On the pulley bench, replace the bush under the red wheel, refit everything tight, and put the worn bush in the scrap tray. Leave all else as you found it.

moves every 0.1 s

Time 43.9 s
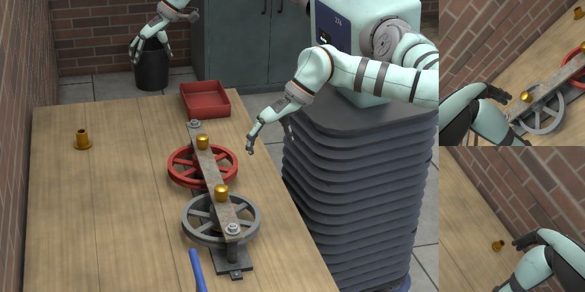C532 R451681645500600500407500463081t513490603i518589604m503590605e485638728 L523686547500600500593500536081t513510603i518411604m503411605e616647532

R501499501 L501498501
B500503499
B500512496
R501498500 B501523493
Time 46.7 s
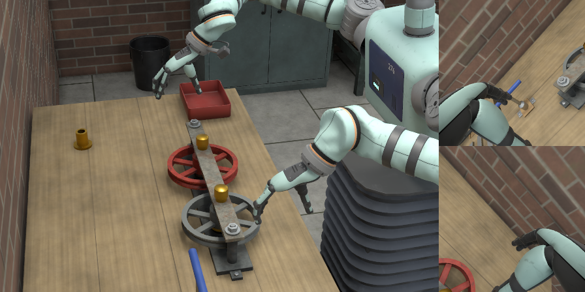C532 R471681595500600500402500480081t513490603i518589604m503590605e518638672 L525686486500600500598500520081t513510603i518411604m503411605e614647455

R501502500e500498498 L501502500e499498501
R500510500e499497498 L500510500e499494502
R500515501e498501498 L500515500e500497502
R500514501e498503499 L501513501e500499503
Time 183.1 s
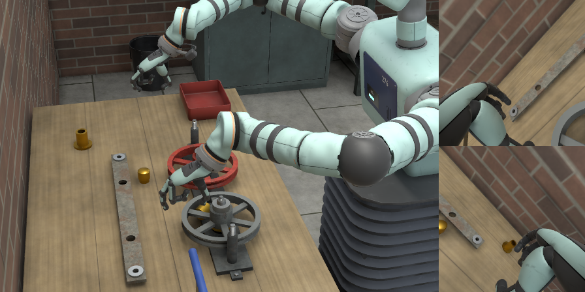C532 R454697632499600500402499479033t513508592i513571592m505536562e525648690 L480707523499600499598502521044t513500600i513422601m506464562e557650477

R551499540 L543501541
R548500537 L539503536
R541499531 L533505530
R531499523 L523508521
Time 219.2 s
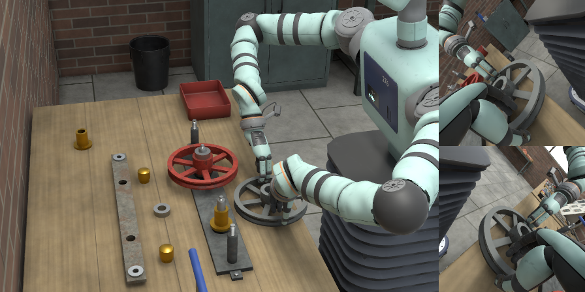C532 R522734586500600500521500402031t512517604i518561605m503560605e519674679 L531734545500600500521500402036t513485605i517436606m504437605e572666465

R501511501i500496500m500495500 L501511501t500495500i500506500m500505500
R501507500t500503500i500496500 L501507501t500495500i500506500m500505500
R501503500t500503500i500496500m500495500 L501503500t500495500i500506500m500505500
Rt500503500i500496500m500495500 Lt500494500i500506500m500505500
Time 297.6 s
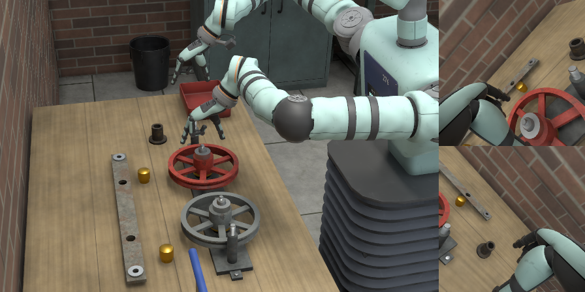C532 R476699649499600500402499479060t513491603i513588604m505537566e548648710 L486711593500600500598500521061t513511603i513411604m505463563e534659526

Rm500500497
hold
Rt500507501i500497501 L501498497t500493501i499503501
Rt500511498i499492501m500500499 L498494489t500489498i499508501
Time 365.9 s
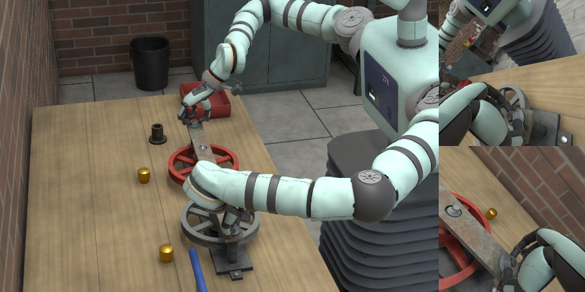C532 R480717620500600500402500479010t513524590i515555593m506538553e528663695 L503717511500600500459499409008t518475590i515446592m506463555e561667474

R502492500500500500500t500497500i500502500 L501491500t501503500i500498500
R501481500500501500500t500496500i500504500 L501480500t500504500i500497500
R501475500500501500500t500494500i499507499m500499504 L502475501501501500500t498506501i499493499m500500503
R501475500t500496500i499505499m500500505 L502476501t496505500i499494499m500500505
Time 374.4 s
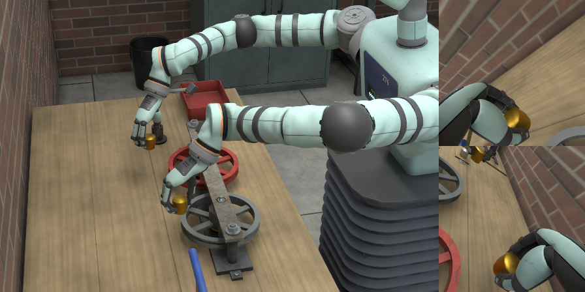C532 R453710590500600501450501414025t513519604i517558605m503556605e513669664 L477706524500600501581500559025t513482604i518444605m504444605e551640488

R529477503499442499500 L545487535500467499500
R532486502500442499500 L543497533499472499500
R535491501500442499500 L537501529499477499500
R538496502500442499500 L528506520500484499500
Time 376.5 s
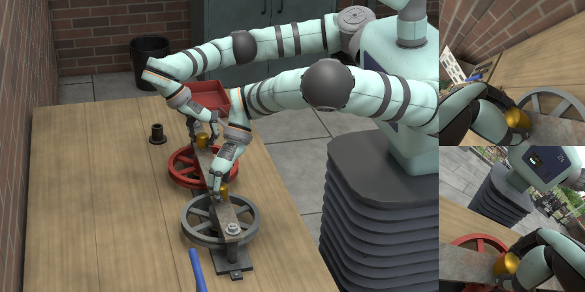C532 R485712592502600502595499469025t512519604i517557605m503556605e511674648 L497712539500600500546500589025t513482604i518444605m504444605e544630507

hold
hold
R501499500500508500500 L501499500500508500500t503483496
R501499500500518500500 L501499500500519500500
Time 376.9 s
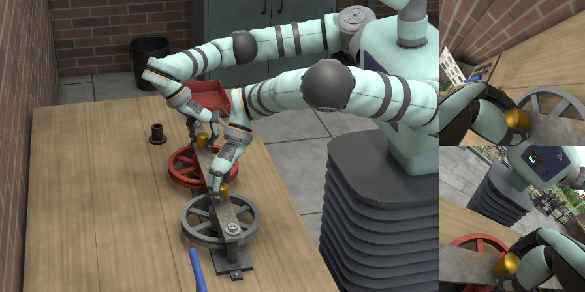C532 R485712592502600501593499464025t511519604i517557605m503556605e511675649 L497712539500600500551500586025t513482604i518444605m504444605e545630505

R502499500500533501500 L501499500500534500500
R502500500501547501500 L501499500501547500500
R501500500501554501500 L501499500501554500500
R500499500500556501500t504517496m501496499 L501499500500556500500
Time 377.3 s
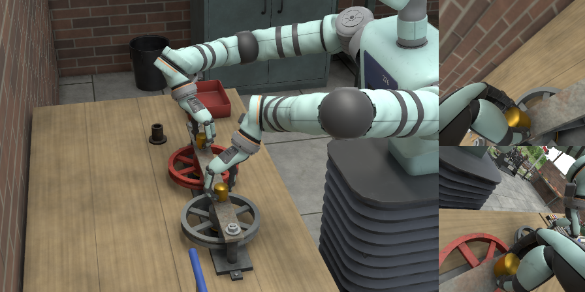C532 R485712592501600502554501416025t510518604i517557605m503556605e515681664 L496712539500600500592500539025t515482605i518443605m504444605e552637488

R500499500500556501500 L502499500500556500500
R500500501500555501500e513504531 L502500500500555500500
R501499501499550501500 L502500500501550500500t499485496i499512497
R501499501499545501500 L502499500501545500500
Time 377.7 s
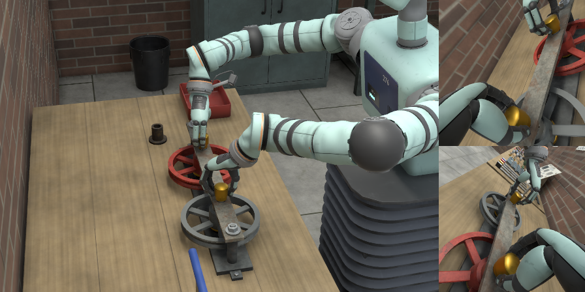C532 R485712592501600501476501403025t511519604i517557605m504556605e521682678 L497712539501600499592499460025t516480604i518442605m504444605e562642475

R501500501500544501500 L501499500501544500500
R502500500501546501500t504516497 L501500499501545500500e498528495
R502500500501548501500 L501500499501547500500
R501500500500551500500 L502499500501552500500t498486497m500506498
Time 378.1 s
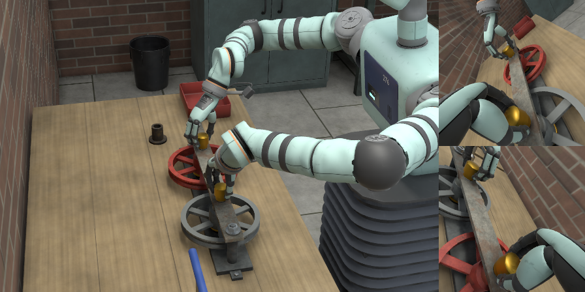C532 R485712592501600501420501440025t511520604i517558605m504557605e519678678 L497712539500600499546499411025t516480604i517442605m504444605e562651474

R501500500500554500500 L502499500501555500500
R502500500501556501500 L502499500501556499500
R502499500501553501500 L502499500500553499500e469520535
R501499500501540501500 L502499500500541500500e476518531
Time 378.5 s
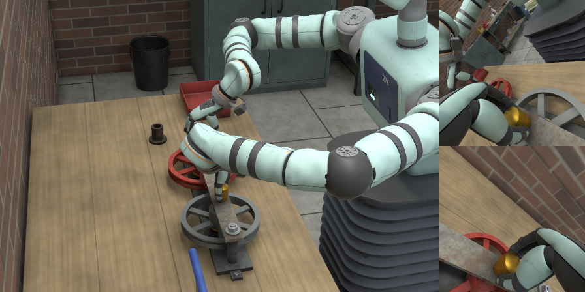C532 R485712592501600499400501508025t511520604i517558605m504557605e513671664 L497712539500600500475500403025t514480605i517442605m503443605e550662484

R502499500501529501500 L502499499500529500500
R502499499501524500500e495474476 L502499499499523500500
R504501498501522499500t505515496i500488496e497446470 L501499500499522500500e487505521
R502500499501519500500e503428467 L501499500500519500500e489511519
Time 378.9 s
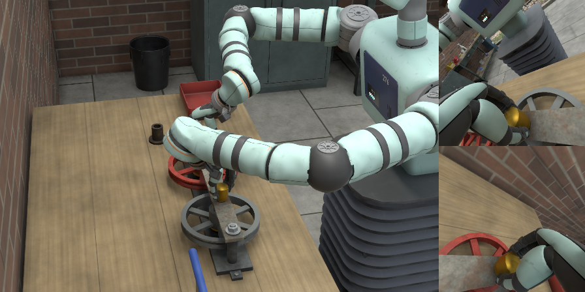C532 R485713592500600499415500553025t512521604i518559605m504557605e510655653 L497712539500600500432500427025t514481605i517443605m503444605e545665493

R501498500501512500500e505454477 L502499499500510500500t499485496
R500498500
hold
hold
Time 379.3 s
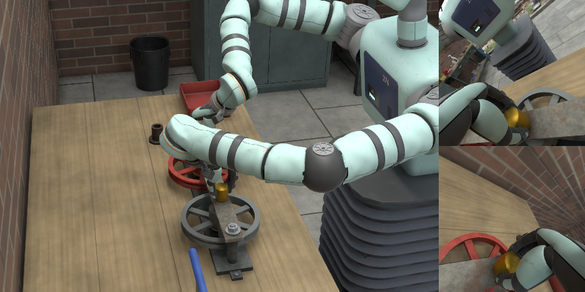C532 R485712593500600500421500562025t513520604i518558605m504556605e512643647 L497712539500600500426500433025t513481605i517443605m503444605e544667495

R501499500500498500500t502509498i499492498m500497499 L501499499500498500500t500491498i500507498m500504499
R501499499500494500500t500502500i500499500m500499500 L501499499500494500500t500498500i500501500m500501500
R501499499500484500500t500499500i500501500m500501500 L501499500500484500500t500501500i500499500m500499500
R501499499500472500500t500499500i500502500m500502500 L501500500500472500500t500502500i500498500m500499500
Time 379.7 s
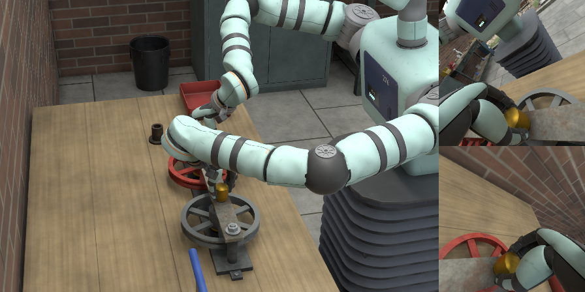C532 R485712593500600500414500552027t513519604i518559605m503557606e512644651 L497712539500600500434500425027t512482605i518442605m503443606e545667493

R501499499500460500500t500498500i500502500m500503500 L501500499500460500500t501502500i500498500m500498500
R501499500500451500500t500497500i500502500m500503500 L500499500500451500500t501502500i500498500m500498500
R501499501500448500500i500502500 L500498500500447500500t501503500i499496500m500496500
R501499501500447500500i500501500m500503500e512516542 L501498500500446501500m500497499
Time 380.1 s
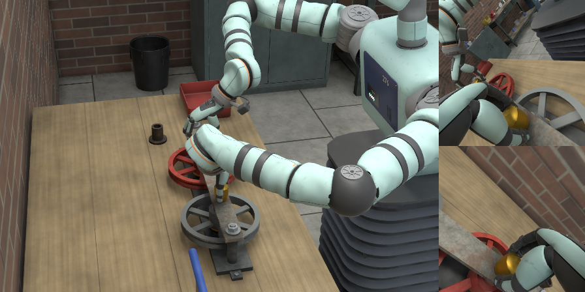C532 R485713592500600500401501486033t513516604i518562605m503561606e514654669 L497713539501600499497499400033t513484605i518438606m503439606e556668479

R501499501500447500500 L501498500500446501500t500502500
R501499501499447500500 L500498500501447501500
R501498501499447500500i500501500 L501498500501447501500t500499500i501500500
R500498501499447500500 L502499501501447500500
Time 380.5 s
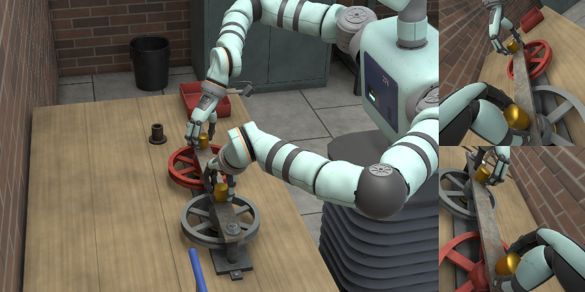C532 R486713592500600501442501419035t513515604i518562605m503563606e519657681 L497713538500600499570499429037t513486605i517436605m503437605e564661471

R500499500499447499500 L501499501501448500500
R500499500499447499500 L500499501501447501500
R500498500500447500500 L500498500500446501500
R501498499500446500500 L500498500500446500500
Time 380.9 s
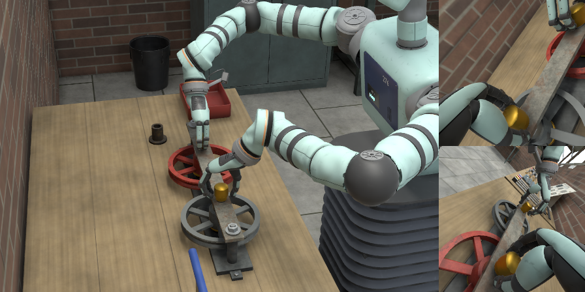C532 R485713592500600501517501402035t513515604i518563605m503563606e516664677 L497713539501600500600499501036t513485605i518436606m503437605e559657475

R502499499500446500500 L501498500499447500500
R502499500500447500500 L501498500499447500500
R502498500500447500500 L501498500499447500500
R502498500501451500500 L502498501499450500500e476469547
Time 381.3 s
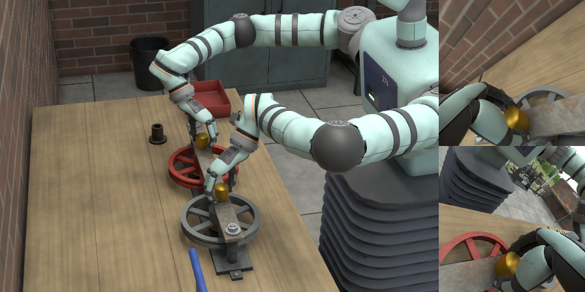C532 R485713592500600499577500436036t513515604i518563605m503563606e511667658 L497713539500600501576499565035t513485605i518437606m503437605e547649491

R501498500501469501500 L502497501499468500500
R502498500501489501500
hold
hold
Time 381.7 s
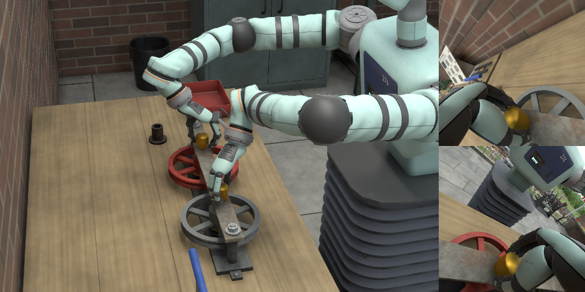C532 R485713592500600499595500469036t513515604i518563605m503563606e510666651 L497713539499600500547500588035t513485605i518437606m503437605e544643499

hold
hold
R501499501 L500499500
L500498499
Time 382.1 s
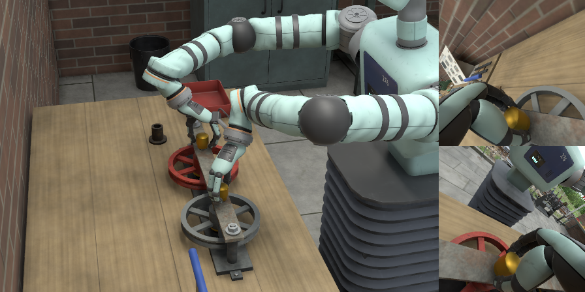C532 R485713592500600500595500469036t513515604i518563605m503563606e510666650 L497713539500600500547500588035t513485605i518437606m503437605e544643499

hold
hold
hold
R501498500500501500500t500505500i500495500m500494499 Lt500494500i500506500m500504501
R501498500500502500500 L501499500500502500500
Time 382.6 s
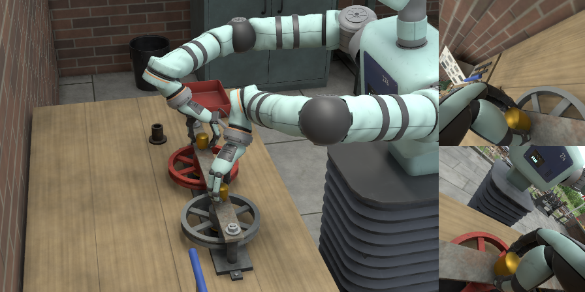C532 R485713592500600500595500468032t513517604i518561605m503561605e510666651 L496712538500600500548500588032t513484605i518439606m503439605e544643499

R502498500500504500500t500505500m500494500 L501499500500504500500t500499500i500506500m500505500
R502499500500507500500t500499500m500496500 L501499500500507500500t500498500i500501500m500501500
R501499500500515500500t502519495i499489497m500495498 L501499500500516500500t501483496i500509497m500505498
R501499500500525500500t504537484i499477492m500489495 L502499500500526500500t503464486i499521492m501510496
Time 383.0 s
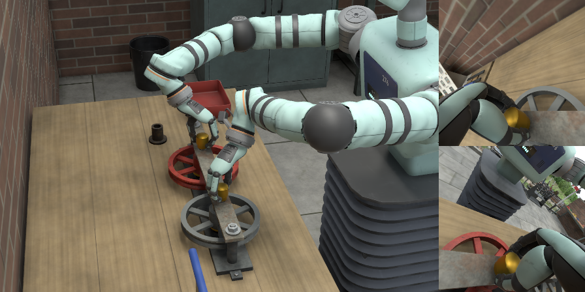C532 R485713592500600500590500456027t513518604i518558605m503557605e511667654 L496713539500600500559500581028t513482605i518442605m503442605e545645495

R501499500500538501500t507548471i499469485m501484492 L502499500500537500500t506451472i499532484m501516493
R502498500500548501500t507546472 L501499499500547500500t506453471i499532484m501515493
R502498500500552500500t508546471i498468484m501482492 L501499499500553500500t506453471i499533483m501517493
R501498499499553500500t508545472 L501499498500554501500t505454473i499532484
